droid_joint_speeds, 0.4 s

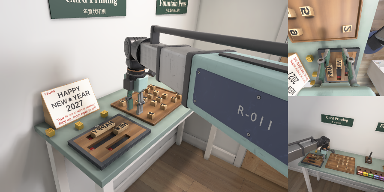R joints 73 86 100 100 0 -86 61, 239 -631 63, 0 0 -100, -71 71 0, 36. Torso joints 665. Base. Camera 294 6 434, -12 -89 -44, -99 11 5

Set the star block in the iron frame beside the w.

[0.26, 0.01, 0.071, 0.071, 0.00, -0.01, -0.27, 0.63, 0.000, 0.000, 0.000, 0.000]
